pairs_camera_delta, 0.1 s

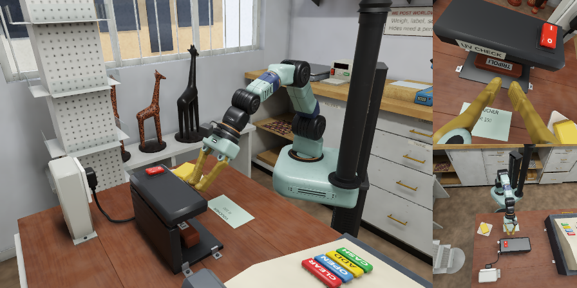R -42 92 698, -50 86 -3, -59 -32 74, 14. Camera 472, -3 -91 -41

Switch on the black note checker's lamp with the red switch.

position x=-14 y=-44 z=-12 rotation rx=-3.7 ry=-2.2 rz=+5.2 grip=-14
